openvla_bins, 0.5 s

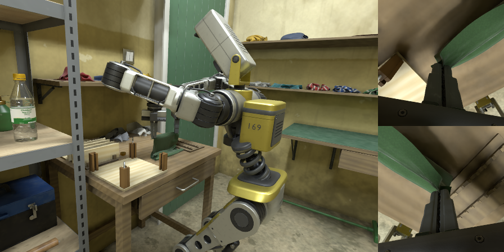R -66 26 1132, -6 97 22, -24 -22 94, 2. L -166 44 1009, -6 97 22, 100 4 8, 2. Base. Camera 1182, 6 -97 -22

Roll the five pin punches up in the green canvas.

138 124 119 128 128 128 4 138 125 120 128 128 128 4 128 128 128
